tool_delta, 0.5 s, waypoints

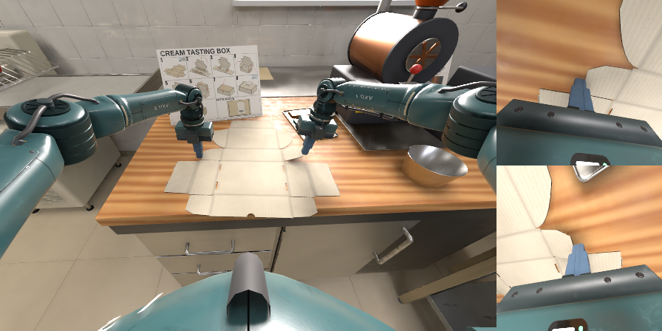R 198 401 499, -13 99 0, 99 13 -3, 0. L -175 424 506, -3 100 -1, 100 3 -3, 0. Base. Head 0 44. Camera 436, 0 69 73, 100 0 0

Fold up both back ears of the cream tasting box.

R499441482531499500500 L501506502498500501500 B500500500 E501500
